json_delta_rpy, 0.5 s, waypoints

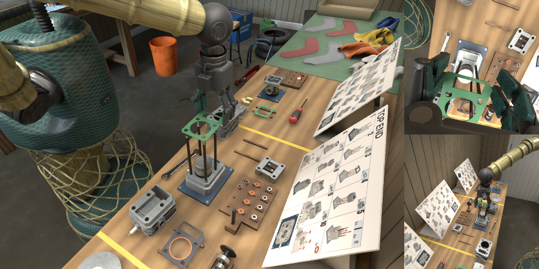R 706 -144 240, 0 0 -100, 97 -24 0, 77. Base. Camera 877 -678 655, -27 70 -66, 94 33 -4

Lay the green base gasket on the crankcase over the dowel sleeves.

{"arm": {"position": {"x": 1.1, "y": 0.4, "z": -113.0}, "rotation": {"roll": 0.0, "pitch": -0.1, "yaw": 0.0}, "grip": 0.57}}
